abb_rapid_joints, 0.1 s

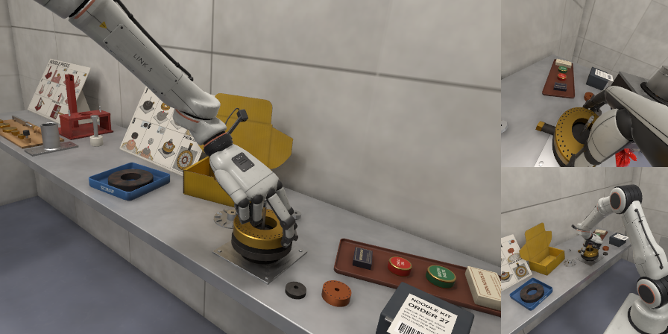R joints 24 33 100 -72 47 116, 624 -379 881, 26 -7 -96, -21 -98 2, 129, tips 21 -9 177, 34 142 179, 8 141 178, -15 61 80, -31 60 72. Torso joints 509. Camera -5 -717 1285, 80 49 -36, 54 -84 7
MoveAbsJ [24.1,32.7,100.1,-71.9,46.8,115.8], vmax, fine, tool0;
g_MoveTo 128.9;
Set_thumb [20.6,-8.5,177.2];
Set_index [33.6,141.9,178.9];
Set_middle [8.0,141.5,178.4];
Set_ring [-14.6,60.6,79.5];
Set_little [-31.4,59.7,72.4];
Set_torso [508.8];

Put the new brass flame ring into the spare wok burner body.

MoveAbsJ [24.0,33.6,100.4,-73.0,46.2,117.7], vmax, fine, tool0;
g_MoveTo 113.5;
Set_thumb [22.7,34.7,181.5];
Set_index [31.0,119.3,182.5];
Set_middle [8.1,118.5,177.7];
Set_ring [-14.0,60.5,80.0];
Set_little [-30.8,59.7,72.4];
